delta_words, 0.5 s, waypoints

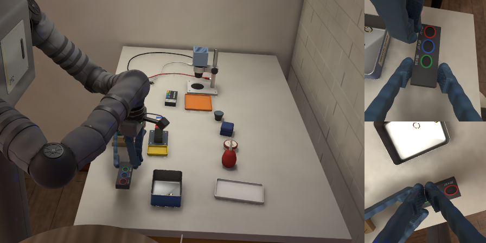R -80 829 1123, 6 100 5, -25 6 -97, 1. L -113 877 1166, -1 71 -70, -100 1 2, 39. Camera 944, 3 52 85, 100 -7 0

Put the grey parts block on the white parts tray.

R right 0 close 1 L right 33 up 19 near 1 tipright 2 close 10
